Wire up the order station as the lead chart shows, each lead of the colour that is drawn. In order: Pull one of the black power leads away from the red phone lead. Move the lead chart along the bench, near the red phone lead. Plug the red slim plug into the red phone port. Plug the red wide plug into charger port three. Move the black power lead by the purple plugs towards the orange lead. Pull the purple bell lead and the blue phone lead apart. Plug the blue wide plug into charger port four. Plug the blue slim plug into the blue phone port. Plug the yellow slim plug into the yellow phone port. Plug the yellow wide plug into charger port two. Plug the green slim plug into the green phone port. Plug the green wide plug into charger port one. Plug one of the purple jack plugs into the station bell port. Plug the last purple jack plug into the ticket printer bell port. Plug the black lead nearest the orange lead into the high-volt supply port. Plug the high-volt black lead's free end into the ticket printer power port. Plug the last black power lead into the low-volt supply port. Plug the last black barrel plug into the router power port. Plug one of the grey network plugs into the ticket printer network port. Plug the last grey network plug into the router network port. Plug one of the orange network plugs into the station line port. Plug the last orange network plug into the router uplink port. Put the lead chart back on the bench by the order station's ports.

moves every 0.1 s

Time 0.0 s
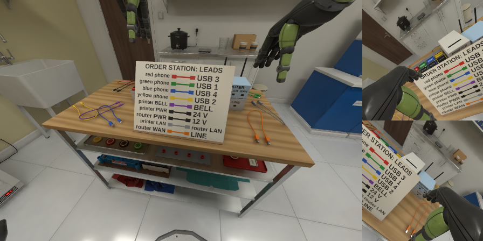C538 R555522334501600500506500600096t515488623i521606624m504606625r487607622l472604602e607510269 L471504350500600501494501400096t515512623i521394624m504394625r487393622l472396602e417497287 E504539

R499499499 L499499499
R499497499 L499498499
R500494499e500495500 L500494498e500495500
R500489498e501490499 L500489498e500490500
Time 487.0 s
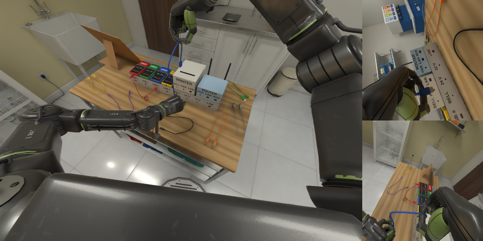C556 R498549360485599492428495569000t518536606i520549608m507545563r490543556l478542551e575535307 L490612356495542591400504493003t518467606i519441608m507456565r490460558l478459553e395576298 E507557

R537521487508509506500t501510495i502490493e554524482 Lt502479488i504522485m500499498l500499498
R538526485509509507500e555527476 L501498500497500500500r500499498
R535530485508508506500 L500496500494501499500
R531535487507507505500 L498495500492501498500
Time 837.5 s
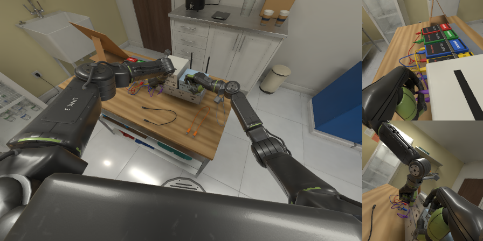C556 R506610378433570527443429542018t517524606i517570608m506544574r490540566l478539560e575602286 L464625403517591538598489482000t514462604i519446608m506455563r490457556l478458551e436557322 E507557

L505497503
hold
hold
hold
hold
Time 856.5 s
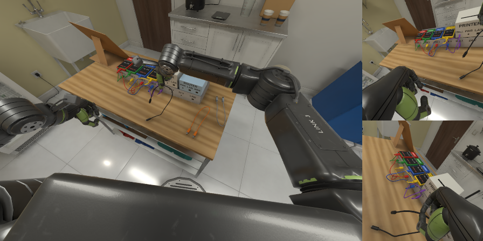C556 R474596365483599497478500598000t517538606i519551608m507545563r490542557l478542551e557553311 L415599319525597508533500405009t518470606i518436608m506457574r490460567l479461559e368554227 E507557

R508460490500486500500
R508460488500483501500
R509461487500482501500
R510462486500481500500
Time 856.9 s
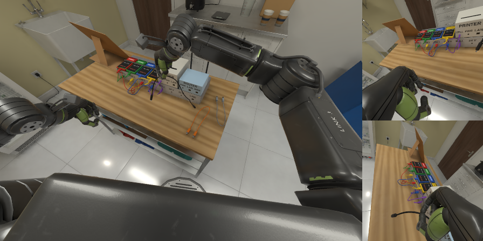C556 R477579360484599493454499589000t518538606i519551608m507545563r490542557l478542551e564547311 L415599319525597508533500405009t518470606i518436608m506457574r490460567l479461559e368554227 E507557

R510462485500481500500r500500499
R510463485499481500500
R510462486500480500500r500501499e505485498
R511462486500480500500m500500499e504484498
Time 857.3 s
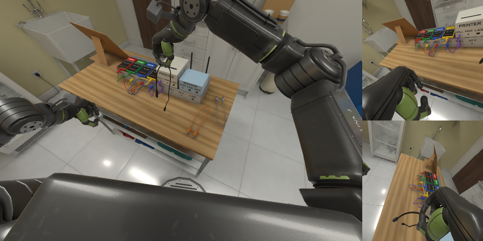C556 R481563354488599488430500572000t518538606i519551608m507545563r490543556l478542551e568541310 L415599319525597508533500405009t518470606i518436608m506457574r490460567l479461559e368554227 E507557

R510463485500481500500
R510464486500481500500
R509467487500483500500m500500501
R508471488500485500500
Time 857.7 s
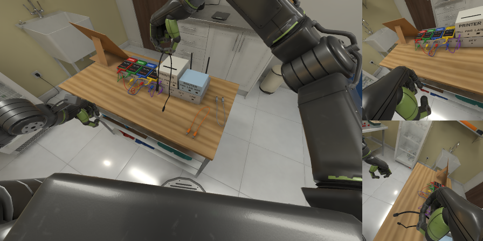C556 R485549348491599485414500551000t518538606i519551608m507545563r490543556l478542551e568536310 L415600319525597508533500405009t518470606i518436608m506457574r490460567l479461559e368554227 E507557

R507475489500487500500
R506479491500489500500
R505484493500492500500
R504489495499495500500
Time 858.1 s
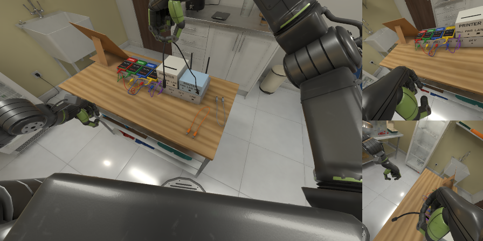C556 R487541345494599484407500538000t518538606i519551608m507545564r490543556l478542551e566532309 L415600319525597508533500405009t518470606i518436608m506457574r490460567l479461559e368554227 E507557

R502494497499497500500
R501497498
hold
hold
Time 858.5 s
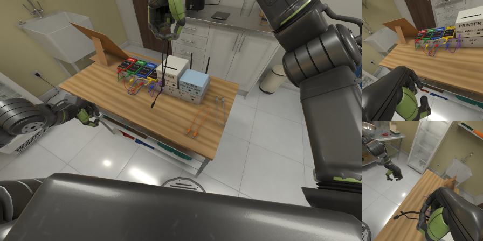C556 R487540345494598483407500536000t518538606i519551608m507545564r490543556l478542551e565531309 L415600319525597508533500405009t518470606i518436608m506457574r490460567l479461559e368554227 E507557

hold
hold
hold
hold
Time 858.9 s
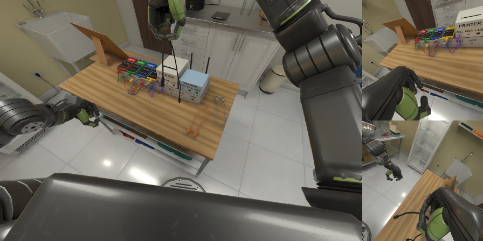C556 R487540345494598483407500536000t518538606i519551608m507545564r490543556l478542551e565531309 L415600319525597508533500405009t518470606i518436608m506457574r490460567l479461559e368554227 E507557

hold
hold
hold
hold
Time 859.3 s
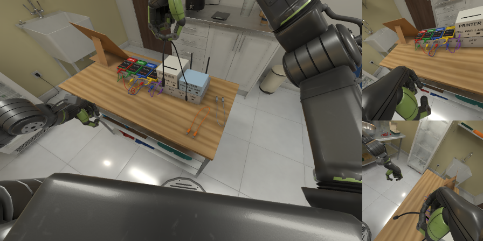C556 R487540345494598483407500536000t518538606i519551608m507545564r490543556l478542551e565531309 L415600319525597508533500405009t518470606i518436608m506457574r490460567l479461559e368554227 E507557

B498495500
B495482501
B491469502
R509498496501500501500 B488462502
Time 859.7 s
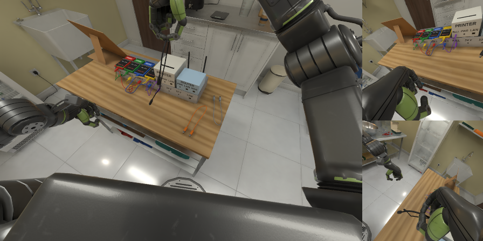C556 R488540345495598483407501536000t518538606i519551608m507545564r490543556l478542551e567531309 L416600319525596508533499405009t518470606i518436608m506457574r490460567l479461559e368554227 E507557

R509498496 B489466501
B493478501
hold
hold
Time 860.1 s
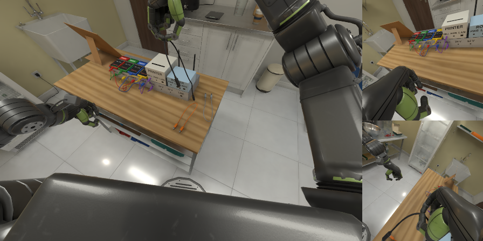C556 R486540346493598484407499536000t518538606i519551608m507545564r490543556l478542551e562531311 L413599320524597509533501405009t518470606i518436608m506457574r490460567l479461559e365554228 E507557

hold
hold
hold
hold
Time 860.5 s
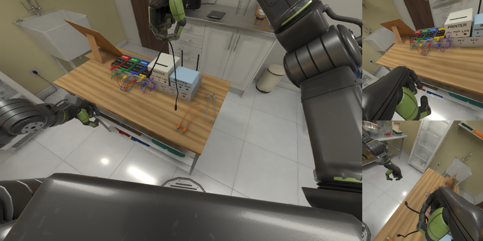C556 R488540345494599484407500536000t518538606i519551608m507545564r490543556l478542551e566531309 L415600319525597508533500405009t518470606i518436608m506457574r490460567l479461559e368554227 E507557

hold
hold
hold
hold
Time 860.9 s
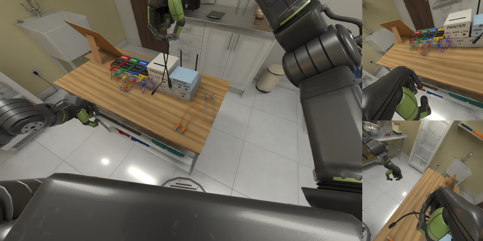C556 R487540345494598484407500536000t518538606i519551608m507545564r490543556l478542551e565531309 L414600319525597508533500405009t518470606i518436608m506457574r490460567l479461559e368554227 E507557

hold
R504498498
hold
L502498499
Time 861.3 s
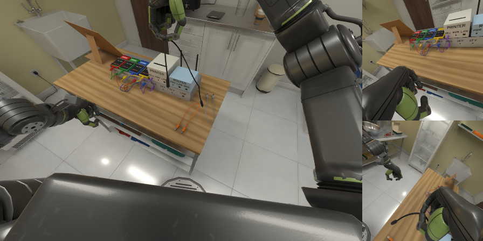C556 R487540345494598484407500536000t518538606i519551608m507545564r490543556l478542551e566531309 L415600319524597508533500405009t518470606i518436608m506457574r490460567l479461559e368554227 E507557

hold
hold
hold
hold
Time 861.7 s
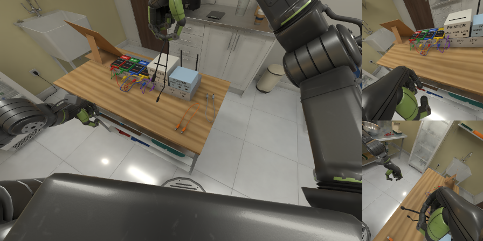C556 R487540345494598484407500536000t518538606i519551608m507545564r490543556l478542551e566531309 L415600319525597508533500405009t518470606i518436608m506457574r490460567l479461559e368554227 E507557

hold
hold
hold
hold
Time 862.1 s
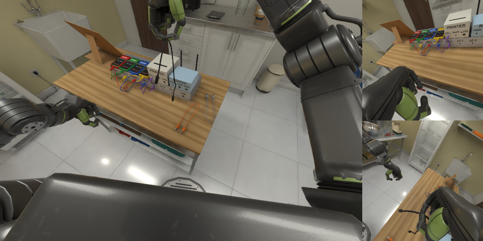C556 R487540345494598484407500536000t518538606i519551608m507545564r490543556l478542551e566531309 L415600319524597508533500405009t518470606i518436608m506457574r490460567l479461559e368554227 E507557

hold
hold
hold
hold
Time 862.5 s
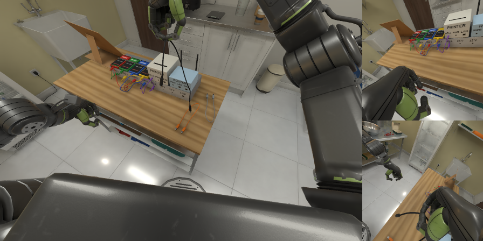C556 R487540345494598484407500536000t518538606i519551608m507545564r490543556l478542551e566531309 L415600319525597508533500405009t518470606i518436608m506457574r490460567l479461559e368554227 E507557

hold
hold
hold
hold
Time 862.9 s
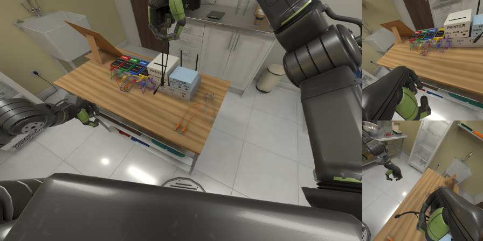C556 R487540345494598484407500536000t518538606i519551608m507545564r490543556l478542551e566531309 L415600319525597508533500405009t518470606i518436608m506457574r490460567l479461559e368554227 E507557

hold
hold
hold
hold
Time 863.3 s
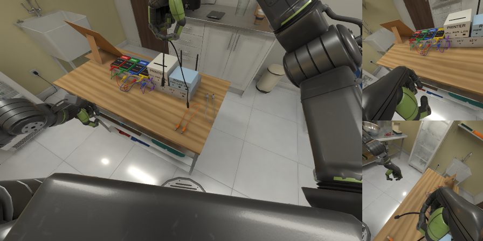C556 R487540345494598484407500536000t518538606i519551608m507545564r490543556l478542551e566531309 L415600319525597508533500405009t518470606i518436608m506457574r490460567l479461559e368554227 E507557

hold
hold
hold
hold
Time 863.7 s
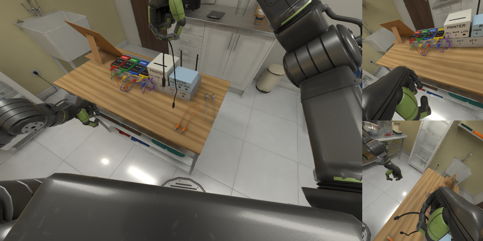C556 R487540345494598484407500536000t518538606i519551608m507545564r490543556l478542551e566531309 L415600319525597508533500405009t518470606i518436608m506457574r490460567l479461559e368554227 E507557

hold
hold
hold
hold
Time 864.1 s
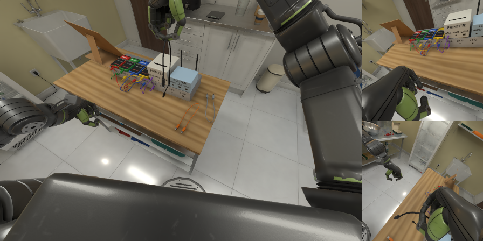C556 R487540345494598484407500536000t518538606i519551608m507545564r490543556l478542551e566531309 L415600319525597508533500405009t518470606i518436608m506457574r490460567l479461559e368554227 E507557

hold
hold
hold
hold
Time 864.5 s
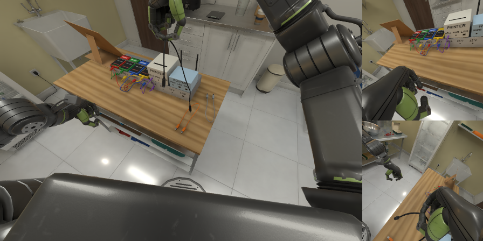C556 R487540345494598484407500536000t518538606i519551608m507545564r490543556l478542551e566531309 L415600319525597508533500405009t518470606i518436608m506457574r490460567l479461559e368554227 E507557

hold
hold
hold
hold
